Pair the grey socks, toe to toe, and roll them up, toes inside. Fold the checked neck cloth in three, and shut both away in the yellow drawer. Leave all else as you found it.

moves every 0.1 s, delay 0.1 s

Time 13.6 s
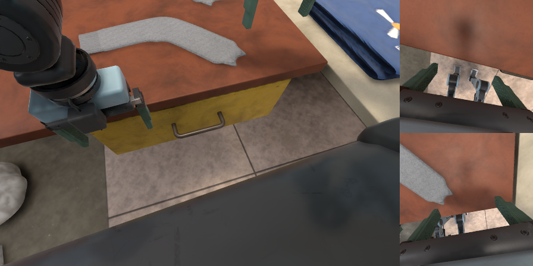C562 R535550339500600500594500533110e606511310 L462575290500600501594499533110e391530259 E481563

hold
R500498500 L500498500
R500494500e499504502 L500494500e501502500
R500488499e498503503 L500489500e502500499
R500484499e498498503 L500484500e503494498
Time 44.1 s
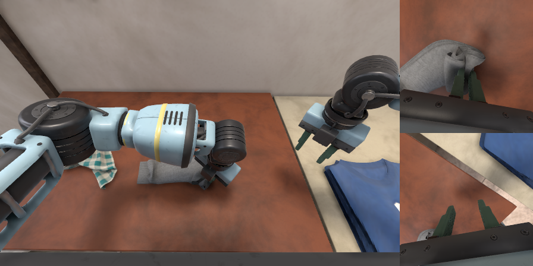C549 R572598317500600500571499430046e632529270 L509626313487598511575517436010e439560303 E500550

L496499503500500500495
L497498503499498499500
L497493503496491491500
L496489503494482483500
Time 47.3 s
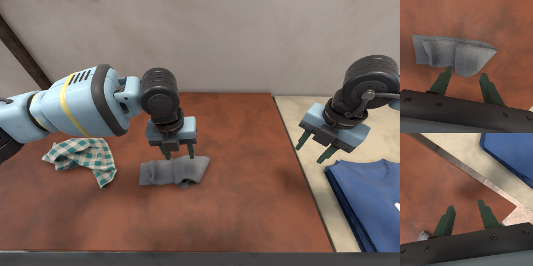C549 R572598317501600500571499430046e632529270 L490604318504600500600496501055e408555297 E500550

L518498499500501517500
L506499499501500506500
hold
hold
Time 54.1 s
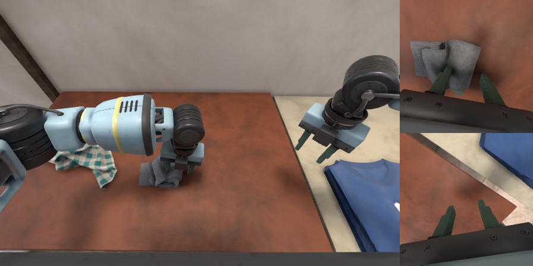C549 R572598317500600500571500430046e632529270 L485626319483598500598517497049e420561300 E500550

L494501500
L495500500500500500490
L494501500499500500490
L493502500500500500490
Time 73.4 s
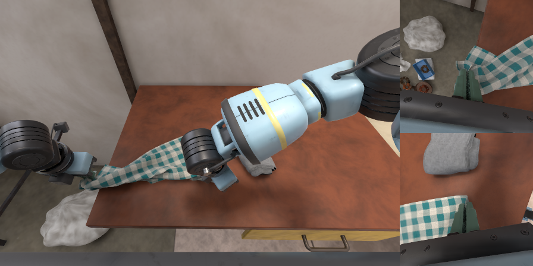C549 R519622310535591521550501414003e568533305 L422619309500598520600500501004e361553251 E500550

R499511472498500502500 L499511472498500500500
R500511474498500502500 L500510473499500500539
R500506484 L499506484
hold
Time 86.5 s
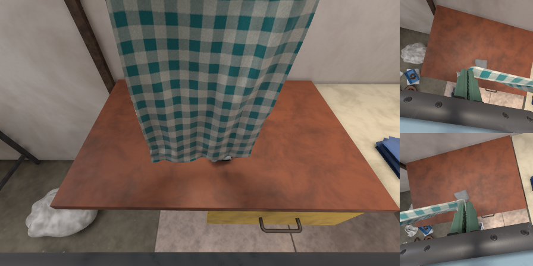C549 R535497323499590544600500501003e596486274 L475495322500590544600500500001e410489281 E500550

B485463500
B485462500
B484461500
B484461500
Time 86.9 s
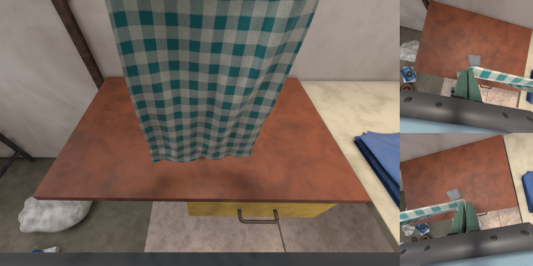C549 R535497323499590544600500501003e596486274 L475495322501590544600499500001e410489281 E500550

B484462500
B484462500
B485462500
B485462500
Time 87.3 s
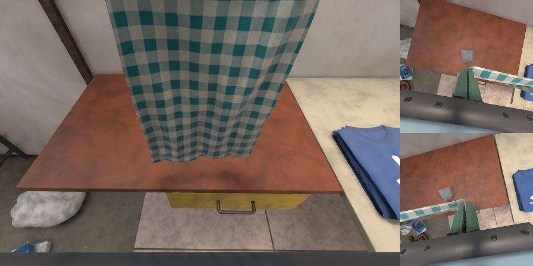C549 R535497323499590544600500501003e596486274 L475495322500590544600499500001e410489281 E500550

B485463500
B486465500
B486466500
B487468500
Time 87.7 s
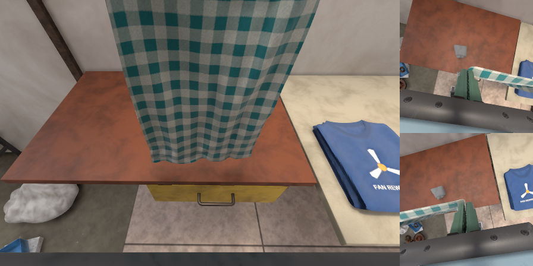C549 R535497323499590544600500501003e596486274 L475495322500590544600500500001e410489281 E500550

B487470500
B488472499
B489474499
B491476500
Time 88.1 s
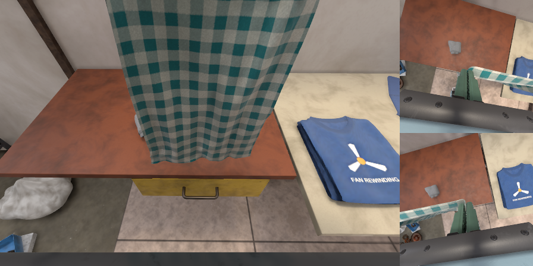C549 R535497323499590544600500501003e597486274 L475495322500590544600500500001e411489280 E500550

B491478501
R501502501 B492481500
B493483500
B495486500
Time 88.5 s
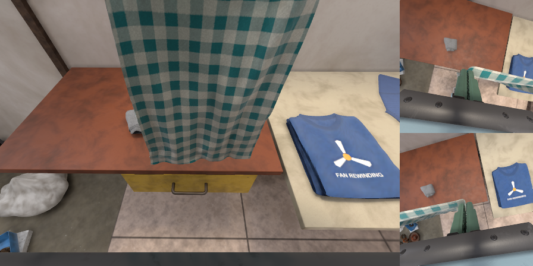C549 R535497323499590544600500501003e597486274 L475495322500590544600500500001e411489280 E500550

B496489500
B497493500
B498496500
hold
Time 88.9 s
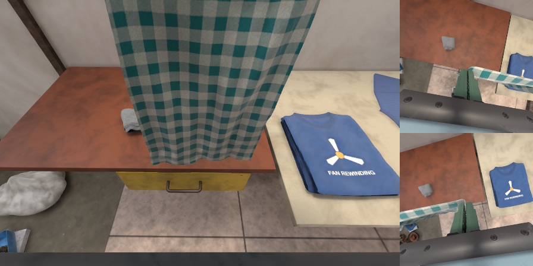C549 R535497323499590544600500501003e598486273 L475495322500590544600500500001e412489280 E500550

hold
hold
hold
hold
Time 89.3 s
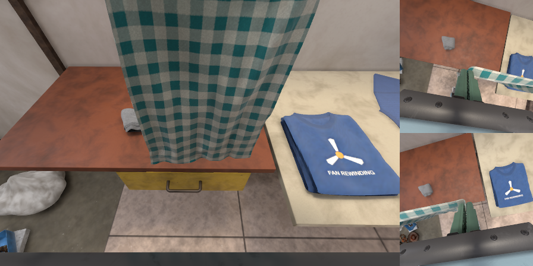C549 R535497323499590544600500501003e598486273 L475495322500590544600500500001e413489280 E500550

hold
R500500500500500500500 L500500500500500500500
hold
hold
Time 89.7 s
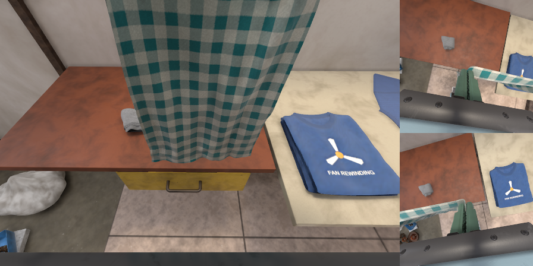C549 R534497323499590544600501502003e598486273 L475495322501590544600499500001e413489280 E500550

hold
hold
hold
hold
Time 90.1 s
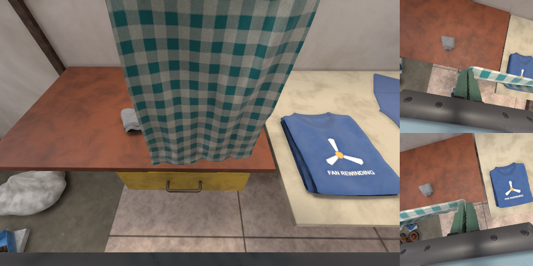C549 R534497323499590544600501502003e598486273 L475495322501590544600499500001e413489280 E500550

hold
hold
hold
hold
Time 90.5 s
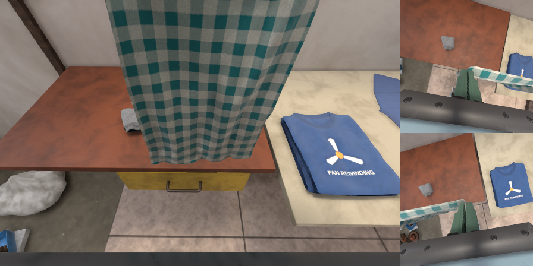C549 R534497323499590544600501502003e598486273 L475495322501590544600499500001e413489280 E500550

hold
hold
hold
hold
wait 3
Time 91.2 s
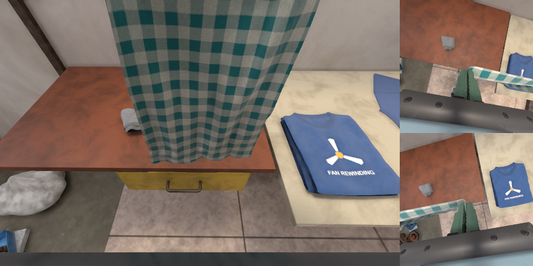C549 R534497323499590544600501502003e598486273 L475495322501590544600499500001e413489280 E500550

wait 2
R500519500 L497519501
R500537500500502499500 L496536503
R501543508501502499500 L497542510501500501500
R501540515 L498539517
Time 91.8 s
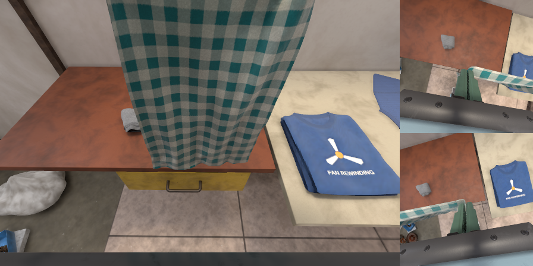C549 R534506323500590544600500501003e601488275 L474504323501590544600499500001e409493282 E500550

R502538520501501500500e507514509 L499537521502500501500e491519508
R502536524502501500500 L499536525e492518508
R502534527503501500500 L498535527502500500500e495518509
R502533529503501499500 L498534529503500500500
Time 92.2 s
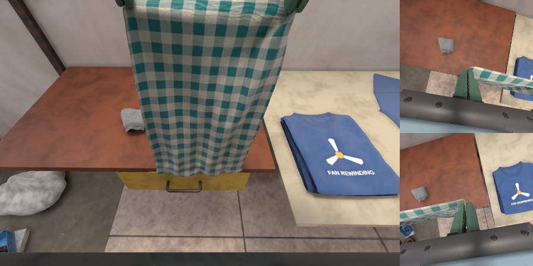C549 R534522332499588547600500501004e604495279 L474519332500588547600500500001e406500285 E500550

R502532531503501499500 L499532531503500501500
R502532532503501500500 L499531532503500501500
R502531532503501500500 L499531532503500501500
R502531532503501499500 L499531532503500500500
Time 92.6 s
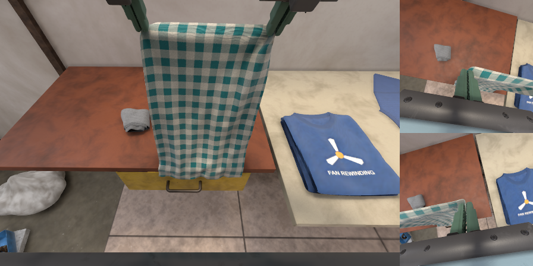C549 R534535345499586551600501500004e603502284 L474532345500586551600500500001e405508290 E500550

R503531531503501499500 L498531532503500500500
R502531531503501500500 L498531532503500501500e504516508
R502531532503501500500 L499531532503500501500e504515507
R503529530503501500500 L499529530503500501500e504514507
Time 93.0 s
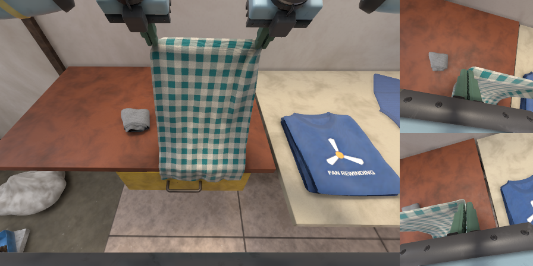C549 R534547359499584554600501500004e601509289 L474545359500584554600500500001e407515294 E500550

R503518518 L498519519
R502508506
hold
hold
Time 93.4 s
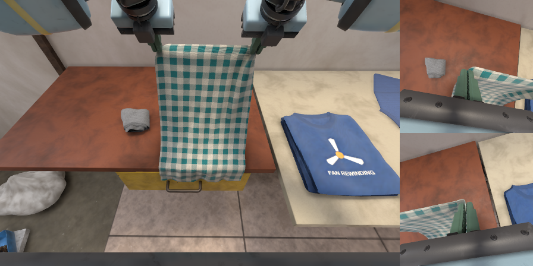C549 R534553366499583556600501500004e599513292 L474550366500583556600500500001e409519296 E500550

hold
R502503500
hold
R502502499500501499500
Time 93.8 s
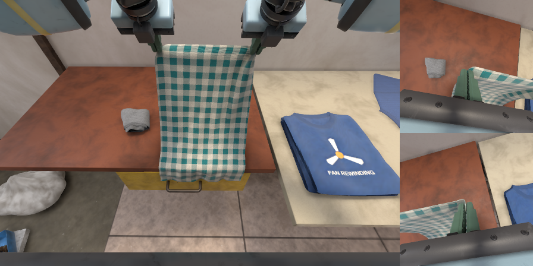C549 R534553366499583556600501500004e599513292 L474550366500583556600500500001e409519295 E500550

hold
hold
hold
R501487492499501500500 L498487492499500500500
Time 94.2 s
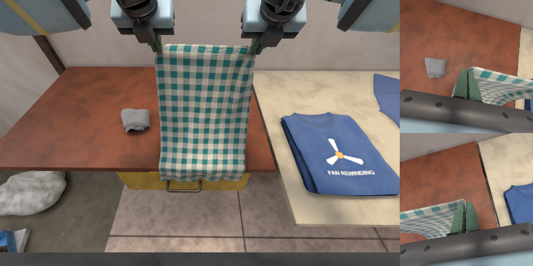C549 R534553366500583556600500500004e599513292 L474550366501583556600500500001e409519296 E500550

R501472483498501500500e501483492 L498472484498500500500
R501466478497501500500e501480490 L498465479498500501500
R502468479497501499500e501482490 L498468479497500501500
R502472482497501499500 L499472482497500501500
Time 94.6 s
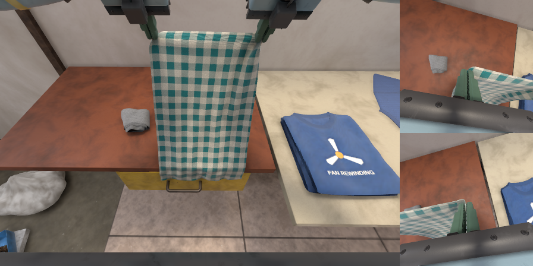C549 R534541359499585553600501500004e600508290 L474539359501584554600499499001e408514294 E500550

R501475483 L499474484498500501500
R501479483498501500500 L498479484498500501500
R501481484498501500500 L498481484498500500500
R502484485498501499500 L498484485
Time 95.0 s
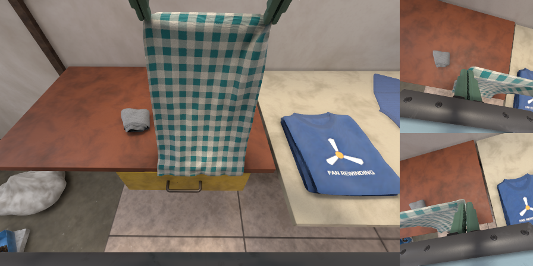C549 R534530351499586551600501500004e600502286 L474528351501586551600499499001e409508291 E500550

R502487485498501499500 L498486486498500501500
R501487485498501500500 L498487486
R502488487 L499488487
R502493492 L499493492499500501500
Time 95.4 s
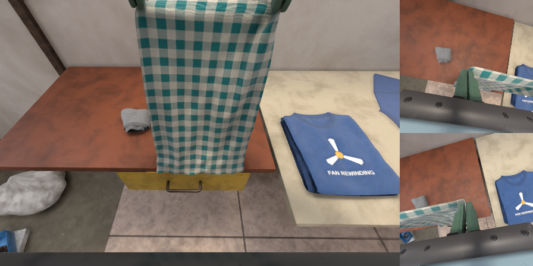C549 R534523345499587549600501500004e600499284 L474521345501587549600500499001e409505289 E500550

hold
hold
hold
hold
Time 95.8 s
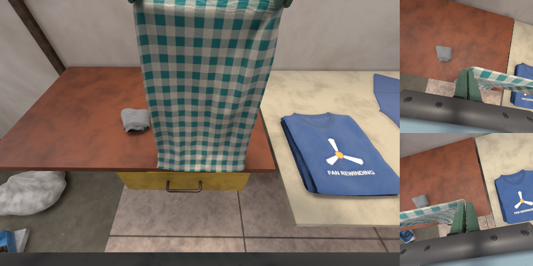C549 R534522344499587549600501500004e600498283 L474519344501587549600500499001e409503289 E500550

hold
hold
hold
hold
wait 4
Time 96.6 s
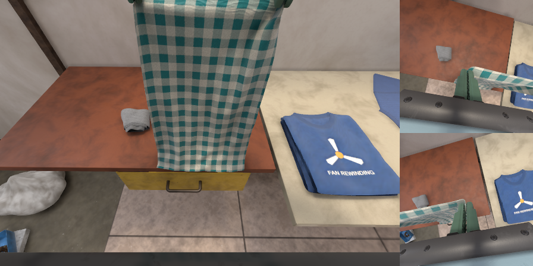C549 R534522344499587549600501500004e600498283 L474519344501587549600500499001e409503289 E500550

hold
R502502506 L498502507
R502501513 L499501513
R502501516 L499501516e506499502
R502503516 L498503516e505500502
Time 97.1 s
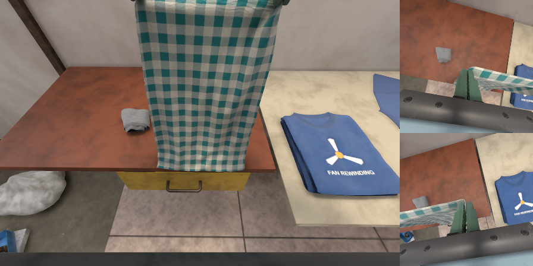C549 R534521347499587549600501500004e599498284 L474519347501587549600500499001e410504289 E500550

R501514514 L498513514501500500500e501506504
R502526513502501499500 L498525514502500500500e495513505
R502530514 L498530515503499501500
R502531514502501500500 L499531514
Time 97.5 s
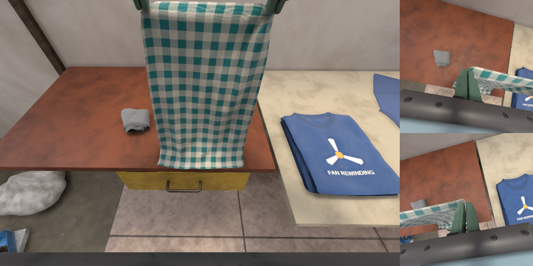C549 R534528353500587550600500500004e598501286 L474526353501587550600499499001e410506291 E500550

R502532513503501500500 L499532514502500501500
R502531513e503512505 L498531514503500500500
R502531513502501499500e502510504 L498531513503500500500
R502531513503501499500 L498532513502500501500
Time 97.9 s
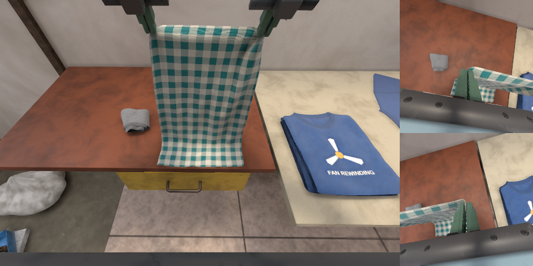C549 R534540359499585553600501500004e599506289 L474538359501585553600499500001e409513293 E500550

R502532513 L498532514502500501500
R502530513502501500500 L499529513502500501500e498511503
R502519508 L498519508e498505501
L498507502501500500500e498502500
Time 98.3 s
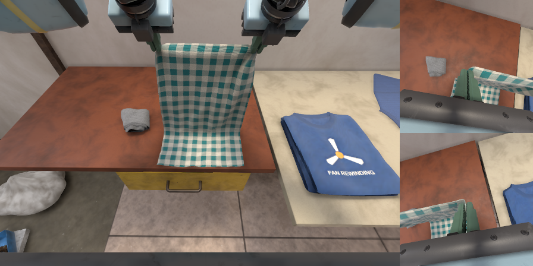C549 R534552364500583556600500500004e600512291 L474550364500583555600500500001e408519295 E500550

Le498502500
hold
R502503500
hold
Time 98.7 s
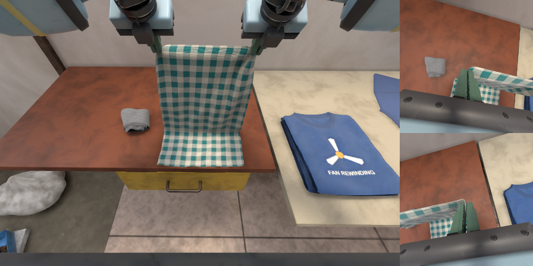C549 R534552364500583556600500500004e600512292 L474550365501583556600499499001e408519295 E500550

hold
L498502500
hold
hold
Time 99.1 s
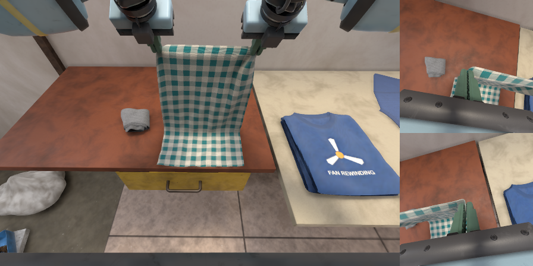C549 R534553364500583556600501500004e600512292 L474550365501583556600499499001e408519295 E500550

hold
hold
hold
hold
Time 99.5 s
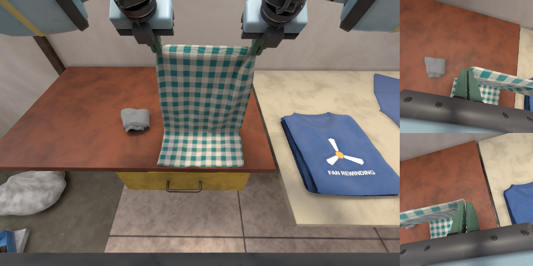C549 R534553364500583556600501500004e600512292 L474550365501583556600499499001e408519295 E500550

hold
hold
hold
hold
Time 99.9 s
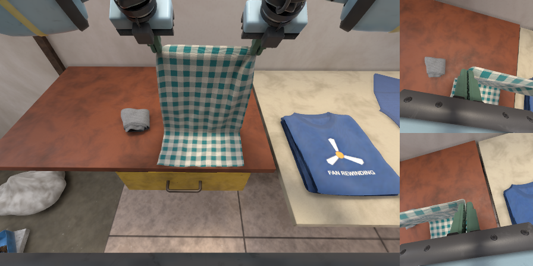C549 R534553364500583556600501500004e600512292 L474550365501583556600499499001e408519295 E500550

hold
hold
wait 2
R497510486501500499500 L494510486501499501500
R494518472503500499500 L490518472503499501500
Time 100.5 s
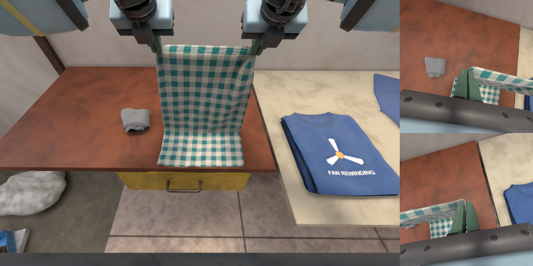C549 R534553364500583556600500500004e600512292 L474551364501583556600499500001e408519295 E500550

R494524467502500500500 L490523467
R497526467499501500500 L494525467499500501500
R500530468496501500500 L497529468496500501500
R501532469495501500500 L498531469496500501500e491509497
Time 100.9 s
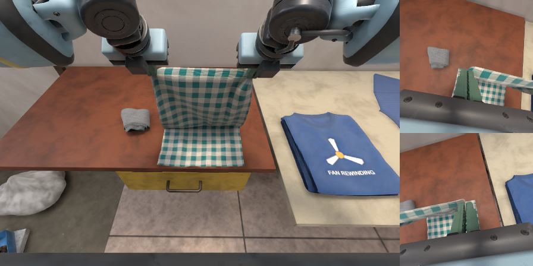C549 R531563350499582557600500501004e604514290 L472560350500582557600500500001e400523292 E500550

R501532468495501500500 L498531469495500501500e493509498
R501531467495501499500 L498530468495500500500e493510498
R501532467495501499500 L499532468495500500500e494512499
R501530469495501500500 L499530469495500501500
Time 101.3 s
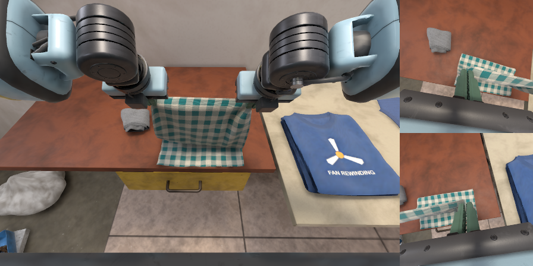C549 R531575337500585552600500501004e607518290 L472573336501585552600499500001e396527291 E500550

R501532469495500500500e502508502 L499531470495500501500
R501531472495500500500 L499530473496500500500
R501530479496501500500 L499530479496500500500
R502530487497501500500 L499530487
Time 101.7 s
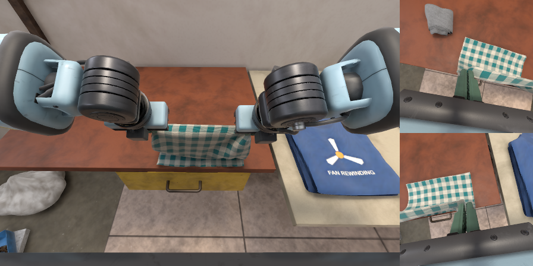C549 R531588325499589546600500501004e608522291 L471586325500588547600499500001e394532291 E500550

R502529496 L499529497498500501500
R502528504498501499500 L499528505
R502528513499501499500 L499528514e503512502
R501528521 L499528521
